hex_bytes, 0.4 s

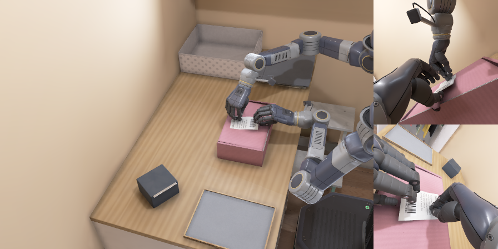R 120 1102 1182, -6 100 -7, -63 -9 -77, 0, tips 13 44 123, 21 48 125, 4 50 125, -12 51 121, -27 53 109. L 199 1090 1150, -79 59 16, 57 81 -12, 28, tips 15 -23 124, 21 -66 125, 4 -66 125, -12 -66 122, -28 -68 110. Base. Camera 2009, -6 69 72, 100 9 0

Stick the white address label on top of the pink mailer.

800800800800800800FFF7F27E480D7FC80E8007FF80D80080080080080080080080187D757800800800B6A7FF7D980C800800800800800800800800800800800800800800800
